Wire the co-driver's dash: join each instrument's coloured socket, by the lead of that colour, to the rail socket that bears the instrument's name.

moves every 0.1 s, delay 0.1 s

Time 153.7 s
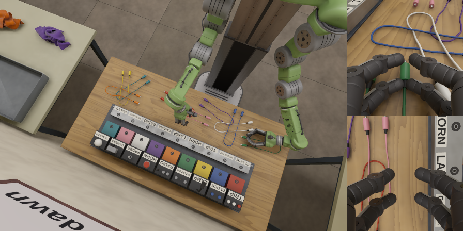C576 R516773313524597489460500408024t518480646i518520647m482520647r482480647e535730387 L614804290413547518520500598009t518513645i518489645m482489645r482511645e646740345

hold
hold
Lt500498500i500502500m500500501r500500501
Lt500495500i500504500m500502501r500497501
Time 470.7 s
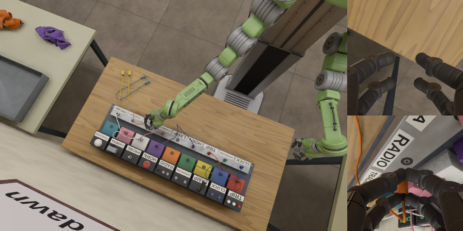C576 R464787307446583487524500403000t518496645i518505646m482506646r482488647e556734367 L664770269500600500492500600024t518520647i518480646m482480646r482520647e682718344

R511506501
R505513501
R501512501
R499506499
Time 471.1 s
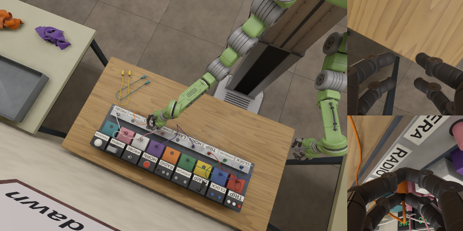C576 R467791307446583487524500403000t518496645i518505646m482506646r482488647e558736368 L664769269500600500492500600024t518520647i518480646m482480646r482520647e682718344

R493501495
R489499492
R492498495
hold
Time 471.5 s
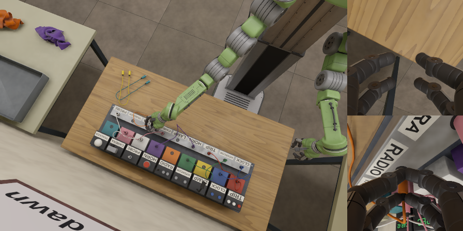C576 R464792305446583487524500403000t518496645i518505646m482506646r482488647e555733365 L664769269500600500492500600024t518520647i518480646m482480646r482520647e682718343

R504499503
R506498504
R505499504
R502500502
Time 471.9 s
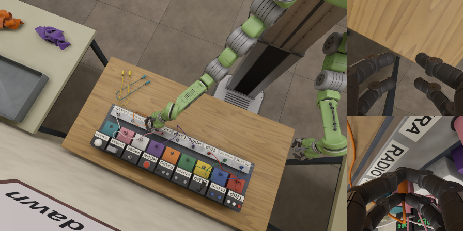C576 R465792305446583487524500403000t518496645i518505646m482506646r482488647e556733366 L664769269500600500492500600024t518520647i518480646m482480646r482520647e682718344

R501505501
R501507500
R501505501
hold
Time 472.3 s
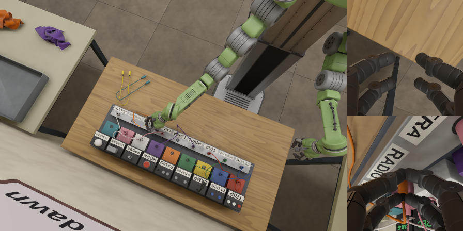C576 R465793305446583486524500403000t518496645i518505646m482506646r482488647e556733366 L664769269500600500492500600024t518520647i518480646m482480646r482520647e682718343

hold
hold
R501504501
R502506501
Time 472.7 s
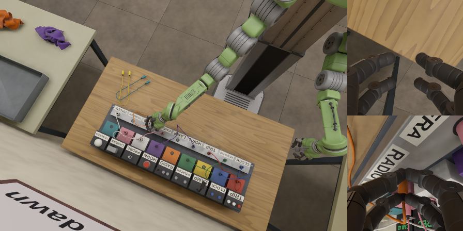C576 R465793306446583486524500403000t518496645i518505646m482506646r482488647e556733366 L664770269500600500492500600024t518520647i518480646m482480646r482520647e682718343

R502509502
R502512502
R502514502
R501513501
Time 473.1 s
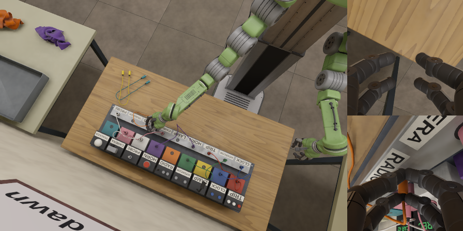C576 R465795306445582486524500403000t518496645i518505646m482506646r482488647e556733366 L664769269500600500492500600024t518520647i518480646m482480646r482520647e682718343

R502513502
R502512502
R502507502
R502503502
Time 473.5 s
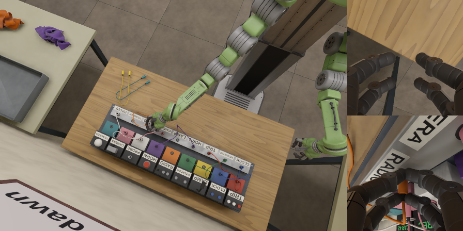C576 R465795306444582486524500403000t518496645i518505646m482506646r482488647e556733365 L665769269500600500492500600024t518520647i518480646m482480646r482520647e682718343

R502500501
R502498501
R502498501
hold
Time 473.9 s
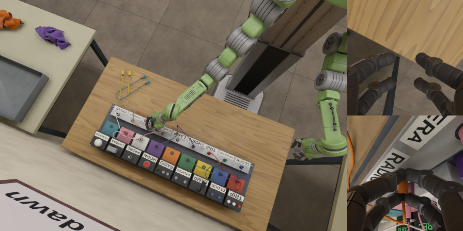C576 R465795306446583487524500403000t518496645i518505646m482506646r482488647e556733366 L664770269500600500492500600024t518520647i518480646m482480646r482520647e682718343

hold
Rt500522487i500467478m500466477r500537477
Rt500510494i500482490m500481489r500523488
Rt500496500i500501499m500500498r500505497
Rt500491501i500508501m500507500r500498500
Rm500508501
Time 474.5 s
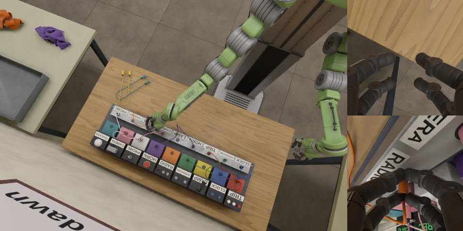C576 R465795306446583487524500403000t518494646i518505646m482507646r482488647e556733366 L664769269500600500492500600024t518520647i518480646m482480646r482520647e682718344

Rm500507501r500498500
Rm500503500
hold
R505493502t500495500i500506500m500504500r500495500
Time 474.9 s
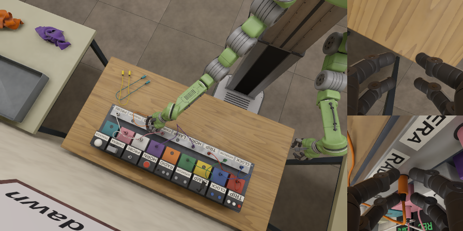C576 R465795306446583487524500403010t518487646i518513647m482514647r482486647e556733366 L664769269500600500492500600024t518520647i518480646m482480646r482520647e682718344

R512484504t500493500i500507500m500506500r500494500
R517476505501500497500r500495500
R518471505502500492500
R517467504503500487500
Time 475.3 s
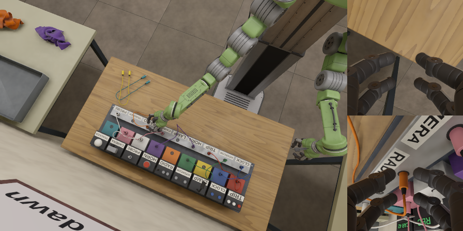C576 R469790307447584487524500403022t518481647i518519647m482519646r482481647e559736368 L664769269500600500492500600024t518520647i518480646m482480646r482520647e682718344

R515466504504500483500
R513466504505500482500
R512466504505500483500
R510473503504500487500
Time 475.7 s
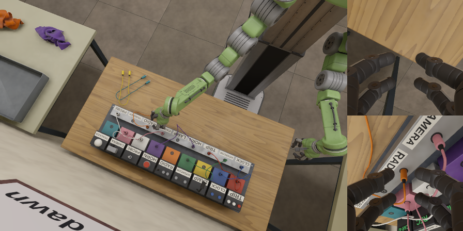C576 R476777308465593491524500403024t518480647i518520647m482520646r482480647e554731365 L664769269500600500492500600024t518520647i518480646m482480646r482520647e682718343

R506485502
hold
hold
hold
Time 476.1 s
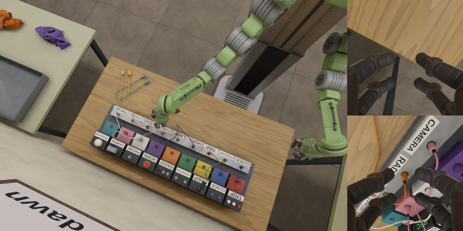C576 R479770309476597494524500403024t518480647i518520647m482520646r482480647e550726362 L664769269500600500492500600024t518520647i518480646m482480646r482520647e682718344

B500498500
B502491500
B504480500
B505469500
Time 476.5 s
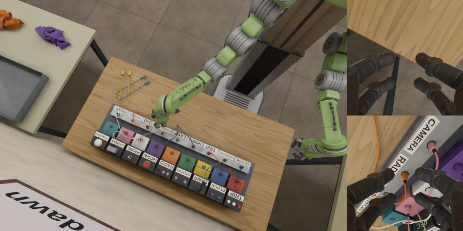C576 R478770309476597495524501403024t518480647i518520647m482520646r482480647e549726363 L663770269500600500492500600024t518520647i518480646m482480646r482520647e681718344

B506460500
B508452500
B510445499
B510441499
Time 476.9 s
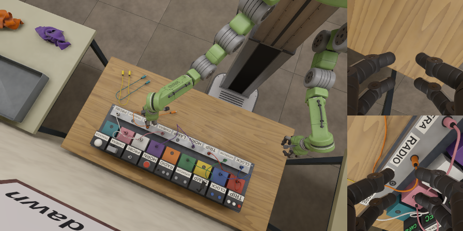C576 R463770313476597495524501403024t518480647i518520647m482520646r482480647e534726366 L648770273500600500492500600024t518520647i518480646m482480646r482520647e666718347

B510439499
B510438500
B511439500
B510442500
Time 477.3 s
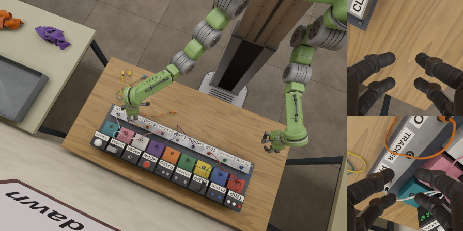C576 R437770320476597495524500403024t518480647i518520647m482520646r482480647e509726373 L623770279500600500492500600024t518520647i518480646m482480646r482520647e641718354

B509447499
B507454500
B507463500
B505472500
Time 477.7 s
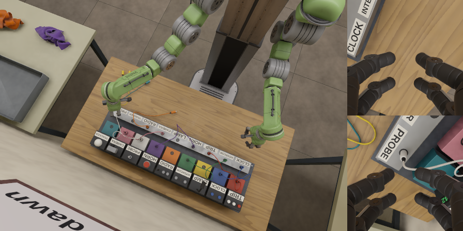C576 R415771325477597494524500403024t518480647i518520647m482520646r482480647e488726378 L600769284500600500492501600024t518520647i518480646m482480646r482520647e620718359

B503482499
hold
hold
hold
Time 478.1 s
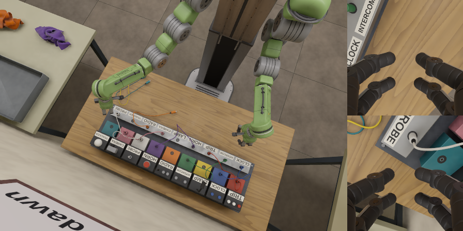C576 R407771327477597494524500403024t518480647i518520647m482520646r482480647e479726380 L592769286500600500492500600024t518520647i518480646m482480646r482520647e611718361

hold
hold
hold
hold
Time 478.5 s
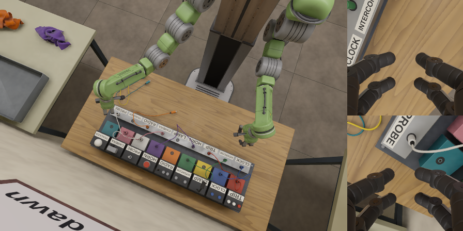C576 R408770327476597495524500403024t518480647i518520647m482520646r482480647e480726380 L593770286500600500492500600024t518520647i518480646m482480646r482520647e612718361

hold
hold
hold
B501499500
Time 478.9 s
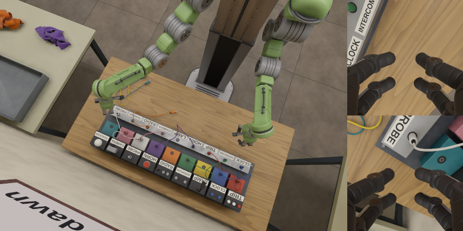C576 R407770327476597495524500403024t518480647i518520647m482520646r482480647e479726380 L592769286500600500492500600024t518520647i518480646m482480646r482520647e611718361

B507493500
B517482500
B526472500
B529468500
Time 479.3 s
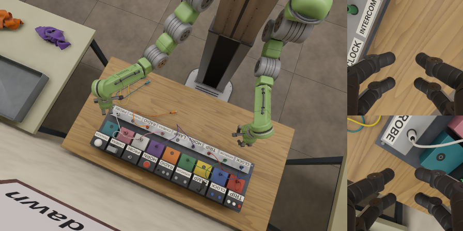C576 R405769326476597494524500403024t518480647i518520647m482520646r482480647e476726379 L591769285499600499492501600024t518520647i518480646m482480646r482520647e607718359

B525473499
B515484499
hold
hold
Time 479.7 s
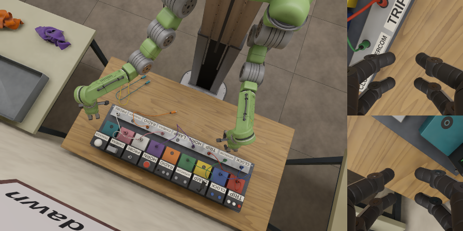C576 R387773320478597495524500403024t518480647i518520647m482520646r482480647e461726374 L572770279501600500492500600024t518520647i518480646m482480646r482520647e593718354

hold
hold
hold
hold
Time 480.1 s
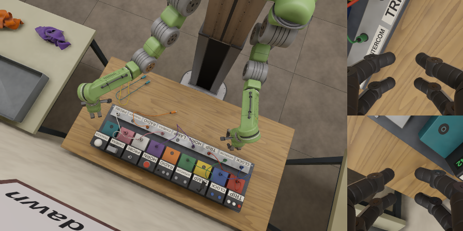C576 R392768322475597494524500403024t518480647i518520647m482520646r482480647e463726374 L578769281499600499492501600024t518520647i518480646m482480646r482520647e594718355

hold
hold
hold
hold
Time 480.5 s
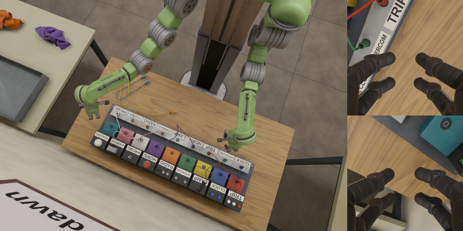C576 R389771321477597495524500403024t518480647i518520647m482520646r482480647e462726374 L574770279500600500492500600024t518520647i518480646m482480646r482520647e594718355

R515497502501500496500
R526500502502500491500
R536501503503500488500
R543500504503500487500
